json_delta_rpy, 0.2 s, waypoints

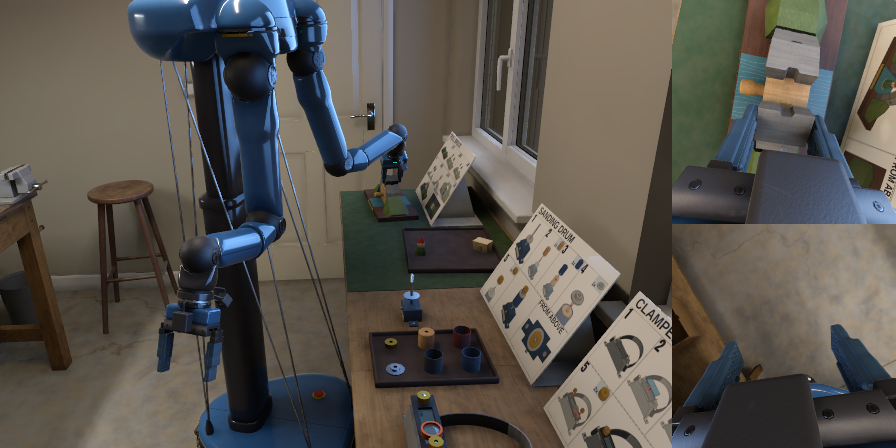R 60 -612 127, -4 -42 -91, -100 9 0, 94. L 266 687 129, -15 41 -90, 94 34 0, 53. Base. Camera 572 -1386 765, -24 90 -37, 97 24 -3

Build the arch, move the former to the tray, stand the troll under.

{"right": {"position": {"x": -0.1, "y": -0.1, "z": 0.0}}, "left": {"position": {"x": 0.3, "y": 0.3, "z": -9.4}, "rotation": {"roll": 0.1, "pitch": -0.2, "yaw": 0.0}, "grip": 0.46}, "base": {"forward": 0.1, "left": -0.1, "turn_left": 0.0}}
